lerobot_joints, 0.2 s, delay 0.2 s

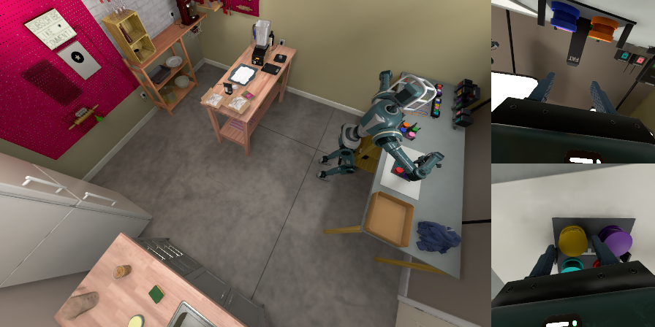R joints 83 53 -92 105 -96 84 -122, 449 -242 60, 0 0 -100, -11 -99 0, 69. L joints -31 94 -31 135 92 57 144, 359 265 117, 91 -40 0, 40 91 -2, 68. Torso joints 401. Base. Camera -783 -1209 1476, -15 39 -91, 96 28 -4
{"right_j1.pos": 83.1, "right_j2.pos": 53.3, "right_j3.pos": -91.7, "right_j4.pos": 105.1, "right_j5.pos": -96.0, "right_j6.pos": 84.0, "right_j7.pos": -121.8, "right_grip.pos": 62, "left_j1.pos": -30.8, "left_j2.pos": 94.4, "left_j3.pos": -31.5, "left_j4.pos": 135.3, "left_j5.pos": 92.0, "left_j6.pos": 56.9, "left_j7.pos": 144.3, "left_grip.pos": 62, "t1.pos": 400.9, "forward.pos": 0.0, "left.pos": 0.0, "turn_left.pos": 0.0}

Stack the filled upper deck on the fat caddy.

{"right_j1.pos": 84.5, "right_j2.pos": 65.3, "right_j3.pos": -89.9, "right_j4.pos": 114.0, "right_j5.pos": -94.4, "right_j6.pos": 86.1, "right_j7.pos": -118.5, "right_grip.pos": 27, "left_j1.pos": -30.8, "left_j2.pos": 94.5, "left_j3.pos": -31.5, "left_j4.pos": 135.3, "left_j5.pos": 92.0, "left_j6.pos": 57.0, "left_j7.pos": 144.3, "left_grip.pos": 62, "t1.pos": 400.9, "forward.pos": 0.1, "left.pos": 0.2, "turn_left.pos": 0.0}
